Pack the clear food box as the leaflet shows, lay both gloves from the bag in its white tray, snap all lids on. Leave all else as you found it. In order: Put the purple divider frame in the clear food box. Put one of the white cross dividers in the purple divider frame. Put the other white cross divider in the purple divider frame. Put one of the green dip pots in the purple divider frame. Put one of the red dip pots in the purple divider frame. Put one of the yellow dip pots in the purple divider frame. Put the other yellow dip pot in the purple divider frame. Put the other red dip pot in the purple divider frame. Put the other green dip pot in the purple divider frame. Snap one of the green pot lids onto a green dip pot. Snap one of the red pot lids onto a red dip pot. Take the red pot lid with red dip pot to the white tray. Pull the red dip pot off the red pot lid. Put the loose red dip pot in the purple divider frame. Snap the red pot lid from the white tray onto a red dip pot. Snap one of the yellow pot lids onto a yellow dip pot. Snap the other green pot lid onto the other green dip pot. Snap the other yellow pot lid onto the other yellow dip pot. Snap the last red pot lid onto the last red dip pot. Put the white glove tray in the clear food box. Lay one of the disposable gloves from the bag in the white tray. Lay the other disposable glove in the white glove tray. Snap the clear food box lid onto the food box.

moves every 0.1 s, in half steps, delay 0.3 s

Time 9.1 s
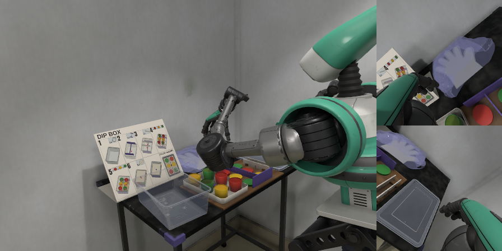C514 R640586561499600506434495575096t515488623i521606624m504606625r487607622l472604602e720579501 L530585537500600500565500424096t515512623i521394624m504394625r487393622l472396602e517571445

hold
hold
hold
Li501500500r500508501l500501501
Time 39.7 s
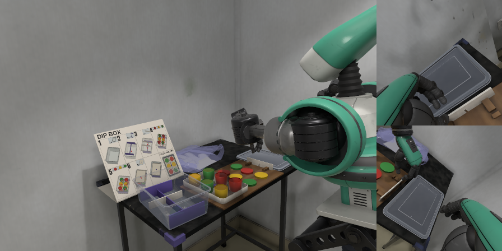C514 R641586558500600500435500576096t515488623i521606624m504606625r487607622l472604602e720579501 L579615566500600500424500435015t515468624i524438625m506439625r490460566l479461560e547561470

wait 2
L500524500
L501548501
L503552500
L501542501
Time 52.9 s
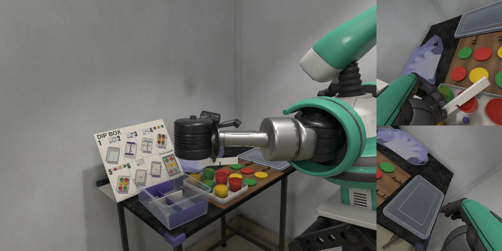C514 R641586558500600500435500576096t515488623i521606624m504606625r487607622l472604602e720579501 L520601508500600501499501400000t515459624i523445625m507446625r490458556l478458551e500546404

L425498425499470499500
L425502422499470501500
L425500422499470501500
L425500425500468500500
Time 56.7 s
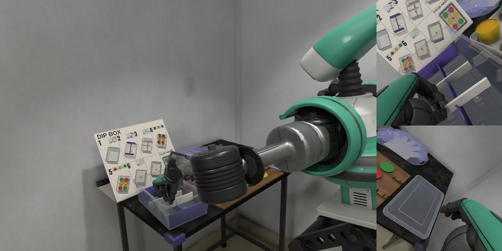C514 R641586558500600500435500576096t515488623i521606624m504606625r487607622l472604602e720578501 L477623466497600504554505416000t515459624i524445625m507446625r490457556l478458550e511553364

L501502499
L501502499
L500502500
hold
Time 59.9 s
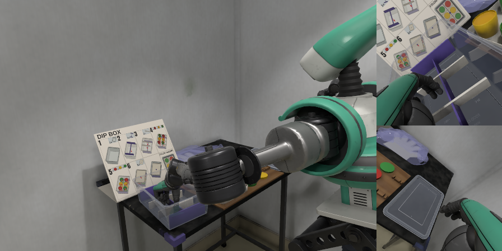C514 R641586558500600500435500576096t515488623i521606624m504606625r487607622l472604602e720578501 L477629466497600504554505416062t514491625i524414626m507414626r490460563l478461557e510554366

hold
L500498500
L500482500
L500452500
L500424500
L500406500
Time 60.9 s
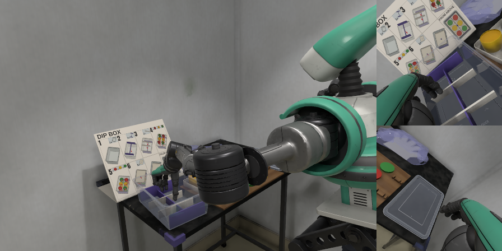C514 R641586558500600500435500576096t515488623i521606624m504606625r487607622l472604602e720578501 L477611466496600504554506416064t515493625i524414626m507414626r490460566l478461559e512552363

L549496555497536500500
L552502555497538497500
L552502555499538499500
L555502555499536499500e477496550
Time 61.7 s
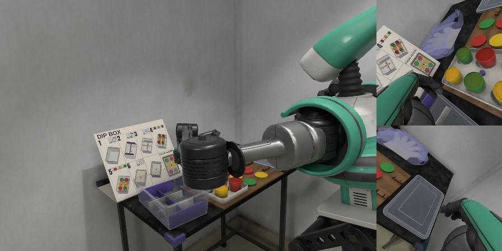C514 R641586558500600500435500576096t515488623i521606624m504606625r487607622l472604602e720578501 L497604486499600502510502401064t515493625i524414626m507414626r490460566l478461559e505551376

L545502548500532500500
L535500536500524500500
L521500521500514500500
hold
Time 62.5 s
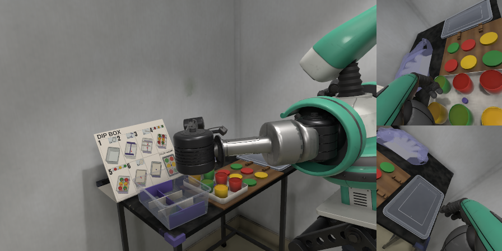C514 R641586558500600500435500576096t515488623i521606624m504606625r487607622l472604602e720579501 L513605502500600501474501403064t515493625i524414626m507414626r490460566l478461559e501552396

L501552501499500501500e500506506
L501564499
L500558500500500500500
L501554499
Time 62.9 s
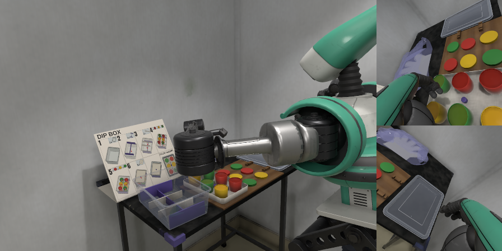C514 R641586558500600500435500576096t515488623i521606624m504606625r487607622l472604602e720578501 L513608502500600500474500403064t515493625i524414626m507414626r490460566l478461559e501553396

L501544499
L501526499
hold
hold
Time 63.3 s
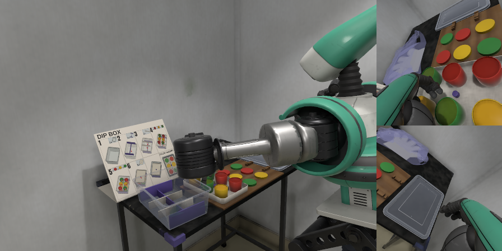C514 R641586558500600500435500576096t515488623i521606624m504606625r487607622l472604602e720578501 L513621502500600500474500403064t515493625i524414626m507414626r490460566l478461559e501556397

L500498500
Li500502500m499503500
Lt500494500i500507500m499509500
Lt500490500i500511500m500512500
Lt500490500i500510500m500506500
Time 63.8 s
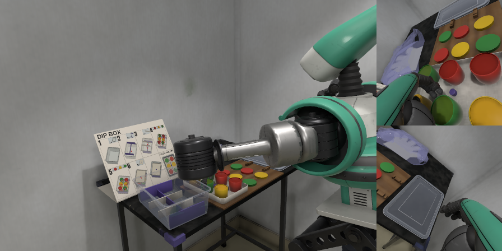C514 R641586558500600500435500576096t515488623i521606624m504606625r487607622l472604602e720578501 L513623502500600500474500403064t515493625i524414626m507414626r490460566l478461559e501557398

Lt500492500i500505500m500505500
Lt501498499i500501499m500503499
Lt501493499i499504499m500505498r500500498l501500498
Lt501487498i499507499m500507498r500500497
L500494500t501486498r500500497l501500497
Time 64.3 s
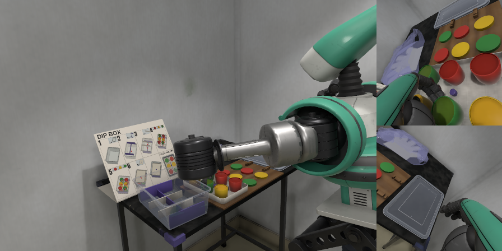C514 R641586558500600500435500576096t515488623i521606624m504606625r487607622l472604602e720578501 L513623502500600500474500403049t514486625i524423626m506423626r490460566l478461559e501557398

L500474500t501484498i500508499m500508498r500500497
L500448500r500500497l501500498
L500422500i499509499r500500497l500500498
L497406500r500500497l500500498
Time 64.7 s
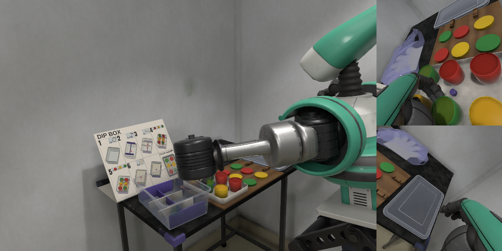C514 R641586558500600500435500576096t515488623i521606624m504606625r487607622l472604602e720578501 L513622502500600500474500403047t515486624i524423625m506424625r490460563l479461557e501557398

L481406493e500468492
L457420488t500485498i499508499r500499497l500499498e501472489
L430452479e502486485
L408484472
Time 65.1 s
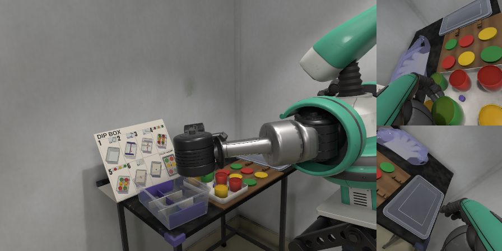C514 R641586558500600500435500576096t515488623i521606624m504606625r487607622l472604602e720578501 L513607502500600500474500403047t515486624i524424625m506425625r490460560l479460554e501553396

L400498469t501485498r499499499l500499499
L400504469
L400502469
L400500469r500498499l500499499
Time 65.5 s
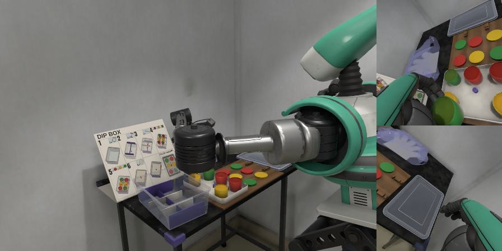C514 R641586558500600500435500576096t515488623i521606624m504606625r487607622l472604602e720578501 L499596498500600500474500403047t515486624i524424626m506425625r490459557l479459552e501549393

L401500470e498498518
L405502472
L423500477
L447500483
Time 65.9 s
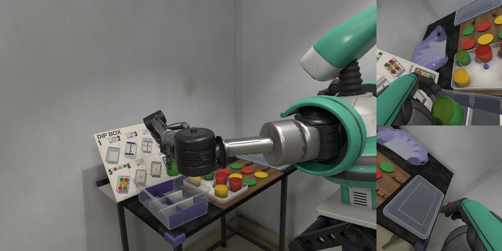C514 R641586558500600500435500576096t515488623i521606624m504606625r487607622l472604602e720578501 L477597492500600500474500403047t515486624i524424626m506425625r490458556l478458551e501551393

L472498490
hold
L500498500
hold
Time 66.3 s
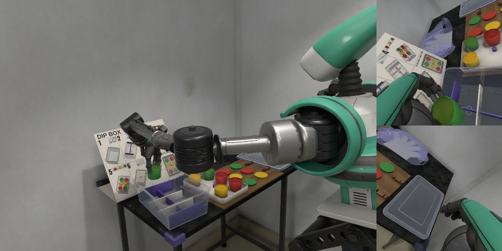C514 R641586558500600500435500576096t515488623i521606624m504606625r487607622l472604602e720578501 L460597487501600500474500403047t515486624i524424626m506425625r490457556l478458551e500551398

L500504500
L499528501
L497556503
L499576501
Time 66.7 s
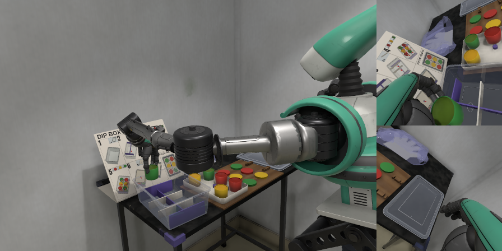C514 R641586558500600500435500576096t515488623i521606624m504606625r487607622l472604602e720578501 L459597487500600500474500403047t515486624i524424626m506425625r490457556l478458551e500551399

L500584500e501524504
L500578500
L500566500
L501550499
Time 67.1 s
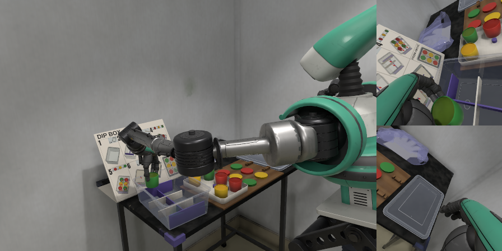C514 R641586558500600500435500576096t515488623i521606624m504606625r487607622l472604602e720578501 L458608487500600500474500403047t515486624i524424626m506425625r490457556l478458551e501555400

L501534499
L500514500
L500504500
hold
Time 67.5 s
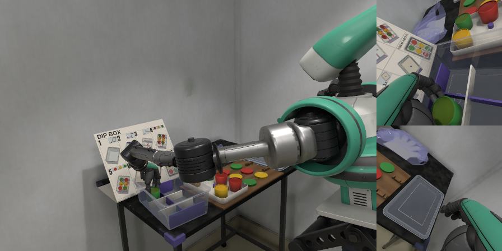C514 R641586558500600500435500576096t515488623i521606624m504606625r487607622l472604602e720578501 L458623487500600500474500403047t515486624i524424626m506425625r490457556l478458551e501560402

L500498500499500501500
hold
hold
L500500500t501489499i499506499m500506499
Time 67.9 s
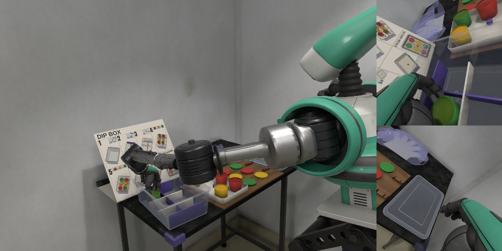C514 R641586558500600500435500576096t515488623i521606624m504606625r487607622l472604602e720578501 L458625487500600500474500403047t515486624i524424626m506425625r490457556l478458551e501561402

Lt500496500i500502500m500502500
Lt500501500i500499500m500499500
Lt500501500i500498500
Lt500501500i500498500m500498500
Lt500501500i500498500m500497500
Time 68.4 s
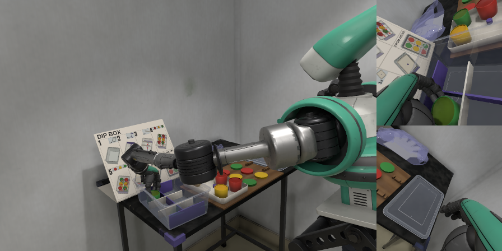C514 R641586558500600500435500576096t515488623i521606624m504606625r487607622l472604602e720578501 L458625487499600499474499403048t515487625i524424626m506425626r490457556l478458551e501561402

L500494500t500501500
L500466500m500497500
L501434501t500499500
L505410503i500499500m500498500r500501502l500501501e498464486
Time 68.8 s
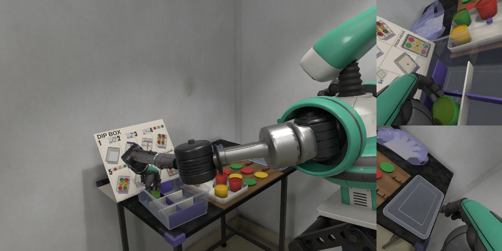C514 R641586558500600500435500576096t515488623i521606624m504606625r487607622l472604602e720578501 L458625487499600499474499403051t515489625i524421626m507423625r490457556l478458551e501561402

L517404507t500498500r500502506l501502505e498460486
L547428520r500501504l501503505
L579464534r500503504l501502505
L595490541r500502504l500500503
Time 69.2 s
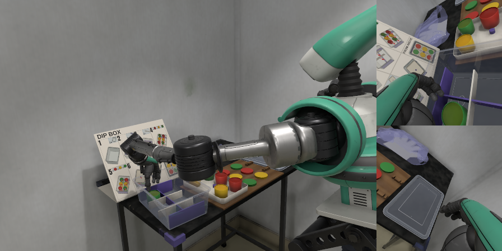C514 R641586558500600500435500576096t515488623i521606624m504606625r487607622l472604602e720578501 L459613488499600500474499403053t515489625i524420626m507420625r490457556l478458551e501557400

L599500545501500499500l500500503
L601502544e500494500
L601502544r500500502e500490506
L601502544e498492518
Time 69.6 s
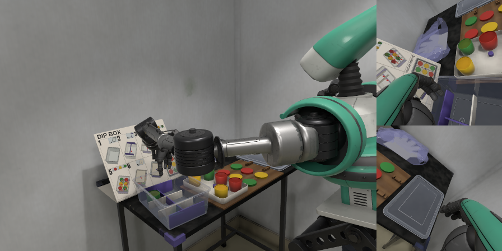C514 R641586558500600500435500576096t515488623i521606624m504606625r487607622l472604602e720578501 L473603493499600499474499403053t515488625i524420626m507419625r490461562l479461557e501553396

L601504544r500499501
L601502544r500499501
L601502544
L600502542
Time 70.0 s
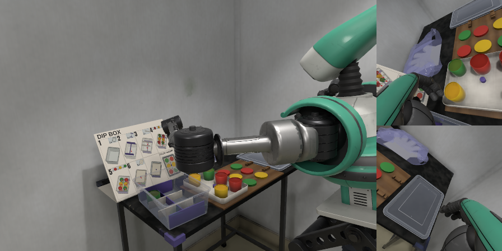C514 R641586558500600500435500576096t515488623i521606624m504606625r487607622l472604602e720578501 L495604503499600500474500403053t515487625i524420626m507419625r490461565l478461559e500551398

L594502542e502490547
L576502534
L553502523
L528502510
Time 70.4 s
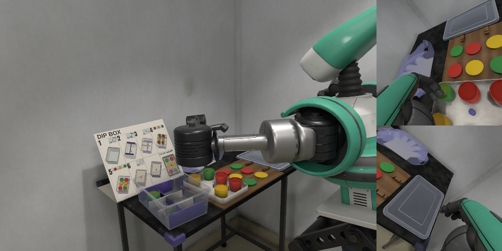C514 R641586558500600500435500576096t515488623i521606624m504606625r487607622l472604602e720578501 L515604511500600500474500403053t515487625i524420626m507419625r490460566l478461559e500551406

hold
hold
hold
L500526500t500502500i500497500m500497500
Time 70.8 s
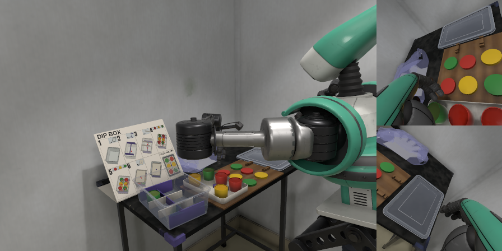C514 R641586558500600500435500576096t515488623i521606624m504606625r487607622l472604602e720578501 L530605517500600500474500403053t515487625i524420626m507419625r490460566l478461559e501550413

L500552500t500505500i500494500m500494500
L499562499
L499560499
L500554500e502516509
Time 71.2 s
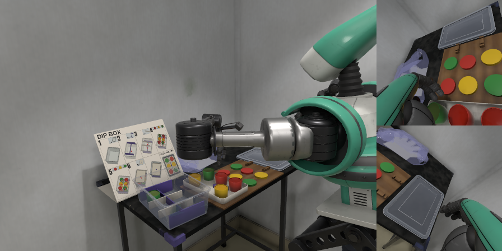C514 R641586558500600500435500576096t515488623i521606624m504606625r487607622l472604602e720578501 L530607517500600500474500403054t515488625i524419626m507419625r490460566l478461559e501551413

L500544500e501510504
L500524500
hold
hold
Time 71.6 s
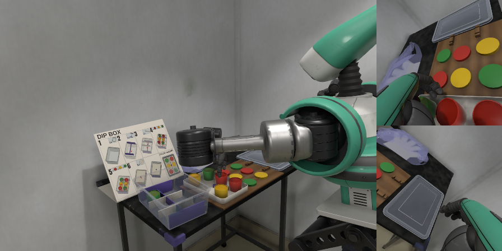C514 R641586558500600500435500576096t515488623i521606624m504606625r487607622l472604602e720578501 L530618517500600500474500403063t515492625i524414626m507414625r490460566l478461559e501556414

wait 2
Lt500497500i500502500m500503500
Lt500492500i500508500m500508500
Lt500488500i500511500m500512500
Lt500499500i499500500m500501500
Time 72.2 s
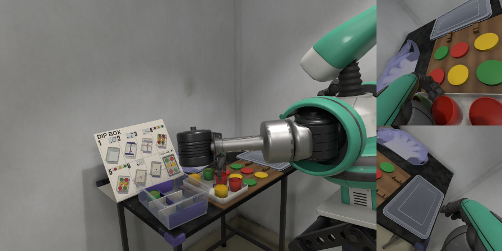C514 R641586558500600500435500576096t515488623i521606624m504606625r487607622l472604602e720578501 L530623517500600500474500403063t515492625i524414626m507414625r490460566l478461559e502556414

Lt501496499i499501499m500501499r500500499
Lt501490498i499503499m500503498r500500497l501500497
L500496500t501485498i500507499m499507498
L500472500t501487499i500507500r500500497
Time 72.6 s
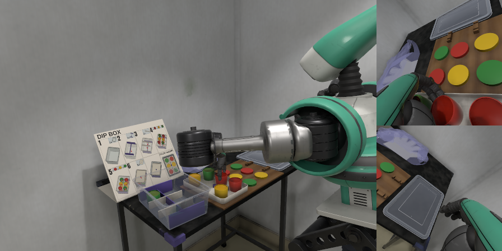C514 R641586558500600500435500576096t515488623i521606624m504606625r487607622l472604602e720578501 L530623517500600500474500403051t515486625i524420626m507420626r490460566l478461559e502556414

L500444500t500487498i499509499m500508499r500500497l501499498
L500418500r500500497l501499498
L496402498i499508499r500500497l500500498
L479404492t501486498r500500497l500500498e498462483
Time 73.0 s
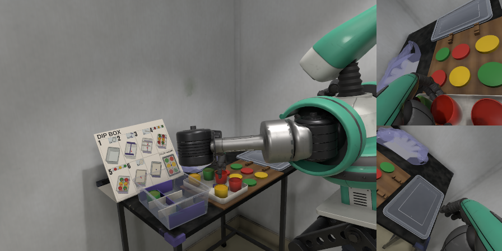C514 R641586558500600500435500576096t515488623i521606624m504606625r487607622l472604602e720578501 L530619517500600500474500403047t515483624i524421625m506421625r490460563l479461556e501556414

L456420483
L428452473499500499500r500499498l500499498
L409486464
L397500460
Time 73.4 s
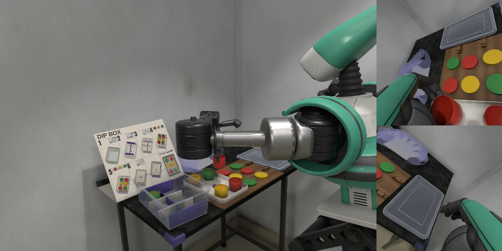C514 R641586558500600500435500576096t515488623i521606624m504606625r487607622l472604602e720578501 L526600516500600500474500403047t515484624i524421625m506422625r490460559l479460553e501549411

L396502462r499499499l500499499
L399502462e500502476
L399500462e501500480
L399498462r500499499e501504489
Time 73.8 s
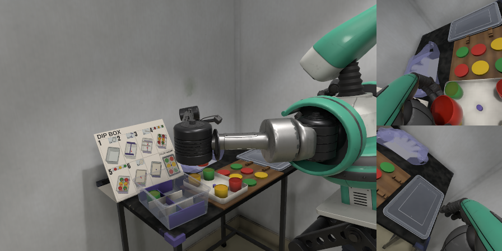C514 R641586558500600500435500576096t515488623i521606624m504606625r487607622l472604602e720578501 L506596509500600500474500403047t515484624i524421625m506422625r490459558l479459552e500549403

L404500462e500504497
L422502470e500504503
L443500478e500502506
L471500488
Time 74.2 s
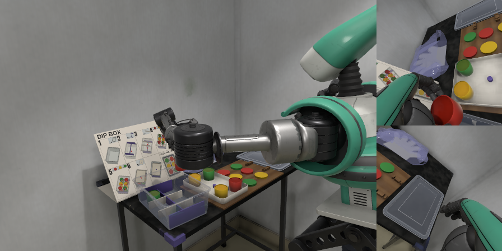C514 R641586558500600500435500576096t515488623i521606624m504606625r487607622l472604602e720578501 L484596501501600500474500403047t515484624i524421625m506422625r490458556l478458551e500550399

hold
hold
hold
hold
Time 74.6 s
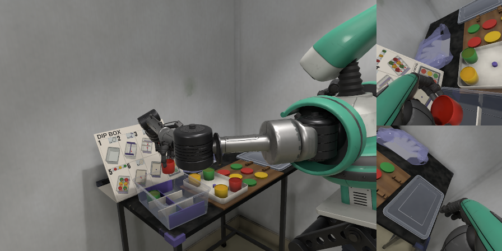C514 R641586558500600500435500576096t515488623i521606624m504606625r487607622l472604602e720578501 L474597497501600500474500403047t515484624i524422625m506422625r490458556l478458551e500551399

L500528503
L500560503
L500582503500502500500
L500586500
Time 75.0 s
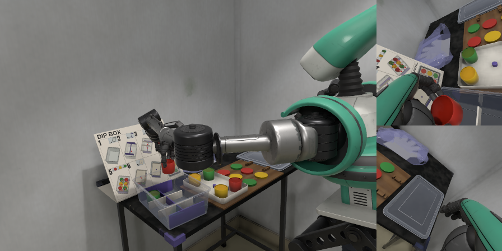C514 R641586558500600500435500576096t515488623i521606624m504606625r487607622l472604602e720578501 L474597497500600500474500403047t515484624i524422625m506422625r490458556l478458551e500551399

L501580499e501524504
L501568499e501518504
L500550500e501516507
L500534500
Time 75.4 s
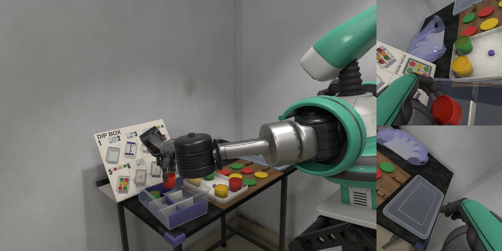C514 R641586558500600500435500576096t515488623i521606624m504606625r487607622l472604602e720578501 L474615498500600500473500404047t515484624i524422625m506422625r490458556l478458551e501556401

L500516500
hold
hold
hold
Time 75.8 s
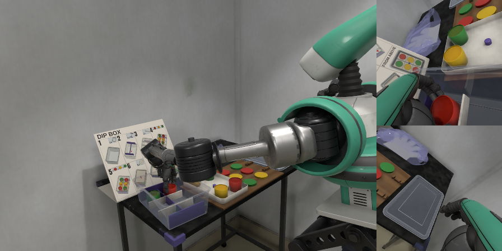C514 R641586558500600500435500576096t515488623i521606624m504606625r487607622l472604602e720578501 L474625498500600500473500404047t515484624i524422625m506422625r490458556l478458551e501560402

hold
Lt500493499i500504500m500503499
Lt500499500i500501500m500501500
Lt500501500i500499500m500499500
Lt500501500i500498500m500498500
Lt500501500
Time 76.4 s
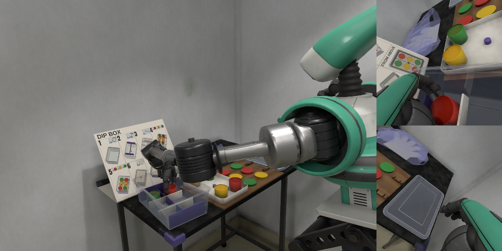C514 R641586558500600500435500576096t515488623i521606624m504606625r487607622l472604602e720578501 L474625498500600500473500404048t515484624i524421625m506422625r490458556l478458551e501560402

hold
L500486500
L500460500m500498500
L500434500m500499500
L500418500r500502503l500501501
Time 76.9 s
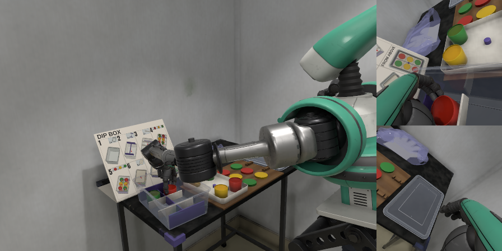C514 R641586558500600500435500576096t515488623i521606624m504606625r487607622l472604602e720578501 L474625498500600500473500404051t515487624i524419625m507421625r490458556l478458551e501560402

L514418509r500502506l500502505
L534434526r500501505l500501504e498472507
L554460543500498500500r500500503l501502504e498478515
L566486553r500500502l501502503e499488525
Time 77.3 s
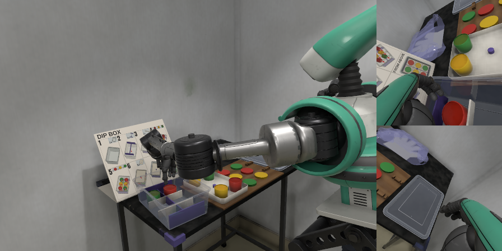C514 R641586558500600500435500576096t515488623i521606624m504606625r487607622l472604602e720578501 L474613498500600500473500404052t515487624i524419625m507419625r490458557l478459551e501556400

L573504558r500500502l501501503e500498533
L573506558r500500502e501498537
L564506550r500500502e502498533
L549502540r500500502l500500501
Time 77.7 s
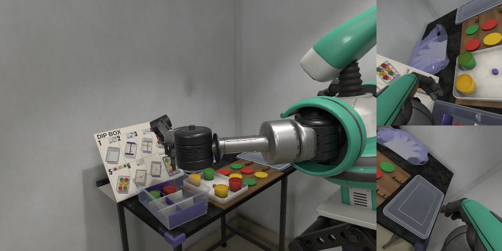C514 R641586558500600500435500576096t515488623i521606624m504606625r487607622l472604602e720578501 L485603506500600500474500403052t515487624i524419625m506419625r490460562l479461557e500552403

L533502524
hold
L503500500
L499500499
